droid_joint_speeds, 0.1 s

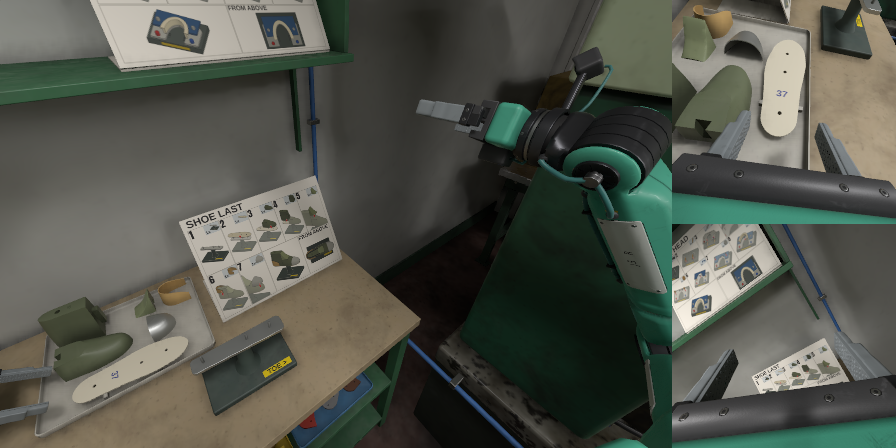R joints 36 56 4 136 -121 63 49, 538 -302 566, 91 40 -7, 34 -86 -39, 110. L joints 7 61 -11 78 -62 73 -89, 534 494 87, 28 -77 -58, -94 -35 0, 74. Torso joints 722. Base. Head -14 37. Camera 137 -21 707, 77 -20 -61, -25 -97 0

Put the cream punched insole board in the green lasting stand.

[-0.01, 0.00, 0.01, 0.01, 0.00, 0.00, 0.00, 0.00, 0.14, -0.18, -0.21, -0.10, -0.24, -0.16, 0.06, 0.35, 0.001, 0.000, 0.000, 0.00, 0.00, 0.00]
